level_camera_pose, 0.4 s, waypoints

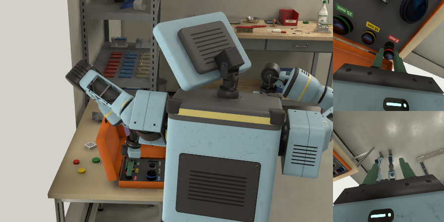R 414 755 1572, 0 100 0, 98 0 -19, 58. L -136 989 1554, -18 98 -4, 24 1 -97, 27. Base. Camera 1052, 1 41 91, 100 -3 0
R604689643500600500598500481058 L466747639482598496524501403027 B500500500

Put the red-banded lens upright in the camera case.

R603689643 L467749639482598496524501403022
